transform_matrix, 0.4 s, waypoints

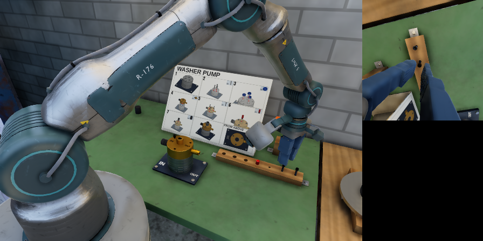R 540 -385 76, 0 0 -100, -85 53 0, 16. Base. Camera -146 -342 601, 77 37 -52, 43 -90 -2
matrix: -0.530 -0.848 0.001 0.540 -0.848 0.530 -0.002 -0.385 0.001 -0.001 -1.000 0.076; gripper: 0.016
base: 0.000 0.000 0.000

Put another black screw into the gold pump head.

matrix: -0.530 -0.848 0.000 0.542 -0.848 0.530 -0.001 -0.386 0.001 -0.001 -1.000 0.044
